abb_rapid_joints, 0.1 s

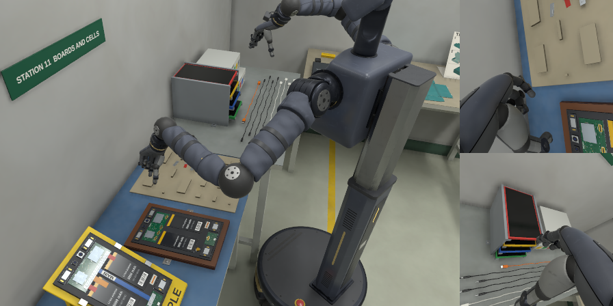R joints 109 27 -85 110 -106 93 -98, 504 -37 428, 0 0 -100, 100 0 0, 96, tips 15 -12 123, 21 106 124, 4 106 125, -13 107 122, -28 104 102. L joints -15 64 17 99 54 -73 -26, 405 580 135, -22 44 -87, -88 29 37, 44, tips 16 -7 119, 15 -87 120, 6 -44 74, -10 -40 66, -22 -39 59. Torso joints 738. Base. Camera -428 1020 957, 57 -55 -61, -67 -74 5
T_ROB_R: MoveAbsJ [109.0,27.0,-84.7,110.2,-106.1,92.7,-97.9], vmax, fine, tool0;
T_ROB_R: g_MoveTo 96.0;
T_ROB_R: Set_thumb [14.9,-12.0,123.1];
T_ROB_R: Set_index [21.1,105.6,124.2];
T_ROB_R: Set_middle [3.9,106.3,125.3];
T_ROB_R: Set_ring [-12.6,106.7,121.6];
T_ROB_R: Set_little [-28.2,104.4,102.2];
T_ROB_L: MoveAbsJ [-15.2,63.5,16.7,98.9,53.8,-73.0,-26.4], vmax, fine, tool0;
T_ROB_L: g_MoveTo 43.5;
T_ROB_L: Set_thumb [15.6,-6.9,119.3];
T_ROB_L: Set_index [15.0,-87.2,120.1];
T_ROB_L: Set_middle [6.2,-43.7,73.8];
T_ROB_L: Set_ring [-9.8,-40.2,66.0];
T_ROB_L: Set_little [-21.5,-39.4,59.3];
Set_torso [738.3];
Set_base [0.0,0.0,0.0];

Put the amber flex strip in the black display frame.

T_ROB_R: MoveAbsJ [109.0,27.0,-84.6,110.3,-106.0,92.7,-97.9], vmax, fine, tool0;
T_ROB_L: MoveAbsJ [-9.6,56.9,10.8,108.5,43.5,-75.9,-9.5], vmax, fine, tool0;
T_ROB_L: g_MoveTo 43.6;
T_ROB_L: Set_thumb [15.1,-6.7,120.0];
T_ROB_L: Set_index [14.8,-87.7,119.7];
T_ROB_L: Set_middle [6.3,-43.2,73.7];
T_ROB_L: Set_ring [-9.8,-40.3,65.6];
T_ROB_L: Set_little [-21.4,-39.4,59.4];
